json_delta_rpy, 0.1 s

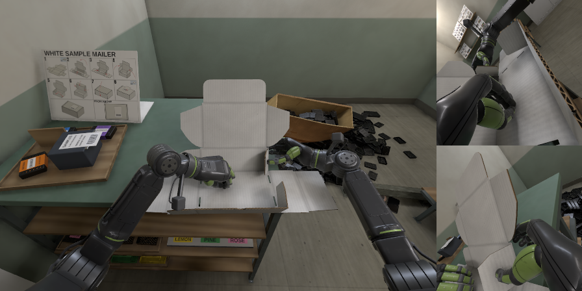R 565 -154 910, -14 96 -24, 99 14 -1, 61, tips 15 11 125, 21 85 126, 4 89 125, -13 87 122, -27 89 109. L 465 -2 866, 27 -16 -95, -15 97 -21, 0, tips 14 -44 121, 20 -55 124, 4 -58 125, -12 -59 122, -28 -61 109. Base. Head 1 42. Camera 103 0 1359, 74 2 -67, 2 -100 0

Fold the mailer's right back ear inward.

{"right": {"position": {"x": -3.0, "y": 3.0, "z": 0.3}, "rotation": {"roll": 0.5, "pitch": -0.1, "yaw": -0.1}, "grip": 0.18, "thumb": {"thumb_x": 0.9, "thumb_y": 9.2, "thumb_z": -3.3}, "index": {"index_x": 0.0, "index_y": -6.8, "index_z": -1.2}, "middle": {"middle_x": 0.0, "middle_y": -5.2, "middle_z": -0.1}, "ring": {"ring_x": 0.0, "ring_y": -1.6, "ring_z": 0.0}, "little": {"little_x": 0.1, "little_y": -2.0, "little_z": 0.0}}, "left": {"position": {"x": -0.1, "y": 0.4, "z": 0.0}, "grip": 0.06}}
